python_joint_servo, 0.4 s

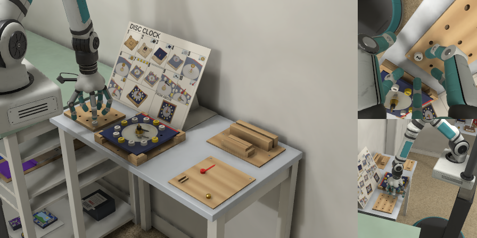R joints -36 44 120 0 16 38, 402 246 68, 0 0 -100, 100 -5 0, 78, tips 0 -68 147, 34 -11 147, 21 29 147, -22 29 147, -34 -11 147. Torso joints 787. Base. Camera -260 -1207 923, 50 71 -49, 81 -58 -1
arm.servo_j([-0.621, 0.772, 2.099, -0.001, 0.271, 0.667])
arm.gripper.move(0.078)
arm.move_thumb(0.000, -0.068, 0.147)
arm.move_index(0.034, -0.011, 0.147)
arm.move_middle(0.021, 0.029, 0.147)
arm.move_ring(-0.022, 0.029, 0.147)
arm.move_little(-0.034, -0.011, 0.147)
torso.move(0.787)
base.move(0.000, 0.000, 0.000)

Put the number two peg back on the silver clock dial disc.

arm.servo_j([-0.620, 0.799, 2.086, 0.000, 0.257, 0.666])
arm.gripper.move(0.052)
arm.move_thumb(0.000, -0.051, 0.146)
arm.move_index(0.023, -0.007, 0.147)
arm.move_middle(0.014, 0.019, 0.147)
arm.move_ring(-0.015, 0.020, 0.147)
arm.move_little(-0.023, -0.007, 0.147)
